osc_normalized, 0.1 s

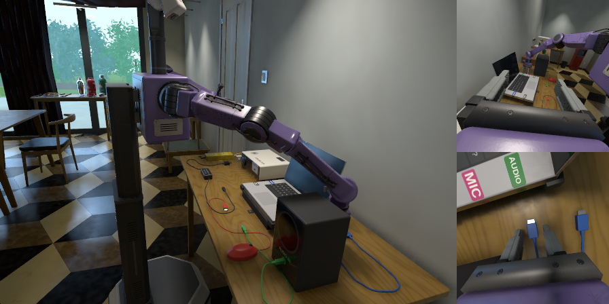R 496 -568 26, 6 26 -96, 97 -23 0, 42. L 415 91 378, 7 -99 -8, -100 -6 -3, 94. Base. Camera -166 -1139 585, 41 86 -31, 91 -42 3

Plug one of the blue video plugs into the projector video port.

[0.000, 0.000, 0.000, 0.000, 0.000, 0.000, 0.22, 0.000, 0.000, 0.000, 0.000, 0.000, 0.000, -1.00, 0.000, 0.000, 0.000]
